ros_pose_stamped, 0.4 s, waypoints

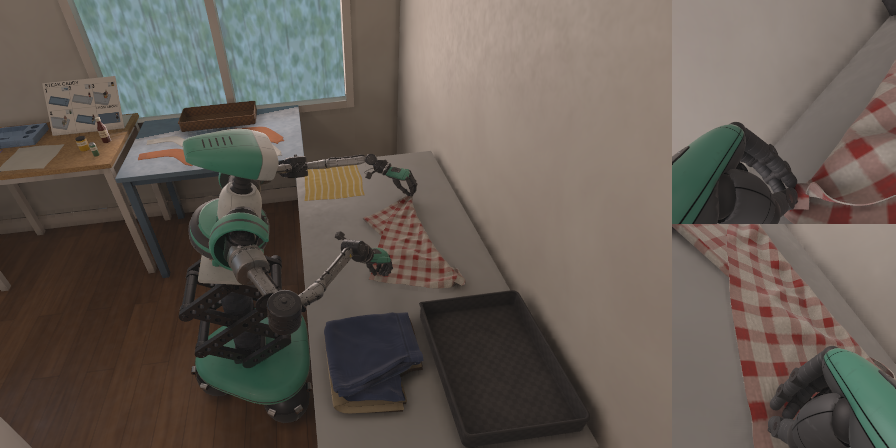R 525 -178 22, 3 3 -100, 87 49 4, 3, tips 15 38 125, 21 58 126, 4 55 125, -13 57 122, -28 57 109. L 756 248 38, 39 -25 -89, -74 49 -46, 0, tips 15 -42 123, 20 -57 125, 4 -56 125, -13 -50 122, -28 -52 109. Base. Camera 302 -1324 1173, 6 78 -62, 99 -13 -6
right_pose: {position: {x: 0.5251, y: -0.1777, z: 0.0221}, orientation: {x: 0.503, y: 0.864, z: 0.020, w: 0.005}}
right_gripper: {position: 0.0033}
right_thumb: {thumb_x: 0.0148, thumb_y: 0.0383, thumb_z: 0.1246}
right_index: {index_x: 0.0213, index_y: 0.0578, index_z: 0.1261}
right_middle: {middle_x: 0.0037, middle_y: 0.0554, middle_z: 0.1255}
right_ring: {ring_x: -0.0127, ring_y: 0.0568, ring_z: 0.1216}
right_little: {little_x: -0.0278, little_y: 0.0573, little_z: 0.1090}
left_pose: {position: {x: 0.7559, y: 0.2483, z: 0.0380}, orientation: {x: -0.458, y: 0.856, z: -0.208, w: 0.116}}
left_gripper: {position: 0.0000}
left_thumb: {thumb_x: 0.0147, thumb_y: -0.0423, thumb_z: 0.1230}
left_index: {index_x: 0.0200, index_y: -0.0565, index_z: 0.1255}
left_middle: {middle_x: 0.0044, middle_y: -0.0556, middle_z: 0.1246}
left_ring: {ring_x: -0.0125, ring_y: -0.0505, ring_z: 0.1216}
left_little: {little_x: -0.0277, little_y: -0.0520, little_z: 0.1094}
base: {forward: 0.0000, left: 0.0000, turn_left: 0.000}

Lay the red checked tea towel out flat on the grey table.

right_pose: {position: {x: 0.5285, y: -0.1760, z: 0.0297}, orientation: {x: 0.503, y: 0.864, z: 0.033, w: 0.013}}
right_gripper: {position: 0.0245}
right_thumb: {thumb_x: 0.0147, thumb_y: 0.0251, thumb_z: 0.1245}
right_index: {index_x: 0.0211, index_y: 0.0689, index_z: 0.1252}
right_middle: {middle_x: 0.0037, middle_y: 0.0688, middle_z: 0.1254}
right_ring: {ring_x: -0.0127, ring_y: 0.0694, ring_z: 0.1216}
right_little: {little_x: -0.0278, little_y: 0.0712, little_z: 0.1090}
left_pose: {position: {x: 0.7560, y: 0.2483, z: 0.0377}, orientation: {x: -0.459, y: 0.856, z: -0.208, w: 0.116}}
left_thumb: {thumb_x: 0.0188, thumb_y: -0.0674, thumb_z: 0.1107}
left_index: {index_x: 0.0197, index_y: -0.0397, index_z: 0.1185}
left_middle: {middle_x: 0.0047, middle_y: -0.0481, middle_z: 0.1214}
left_ring: {ring_x: -0.0126, ring_y: -0.0504, ring_z: 0.1216}
base: {forward: 0.0000, left: 0.0002, turn_left: 0.000}
